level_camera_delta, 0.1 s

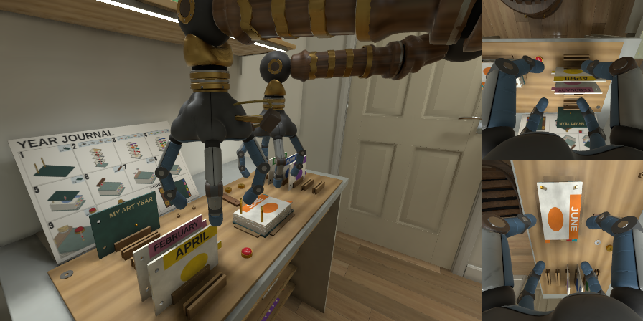R 85 225 612, -1 100 -1, -12 1 99, 129, tips 0 -76 179, 71 0 179, 0 73 179, -71 0 179. L -47 180 357, 0 100 0, 12 0 -99, 99, tips 0 60 179, 59 0 179, 0 -59 179, -59 0 179. Base. Camera 1168, 0 30 95, 100 1 0

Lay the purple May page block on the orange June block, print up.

R521495536500500499482t500508500i488500500m500488500r512500500 L500500500500500500531t500517500i518500500m500482500r482500500 B500500500
